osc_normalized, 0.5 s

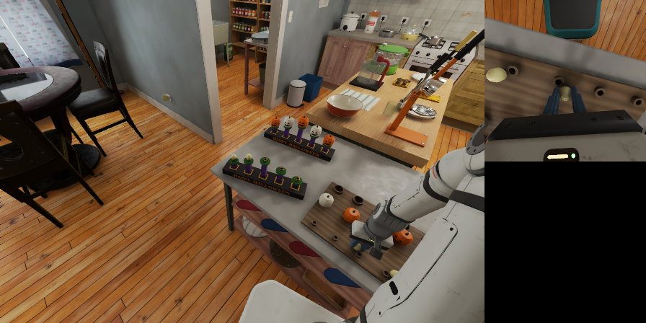R 433 -62 36, 0 0 -100, -7 100 0, 22. Base. Camera -4 188 745, 63 33 -71, 46 -89 0

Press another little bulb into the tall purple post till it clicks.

[0.047, 0.138, 0.243, 0.000, 0.000, 0.000, 1.00, 0.000, 0.000, 0.000]
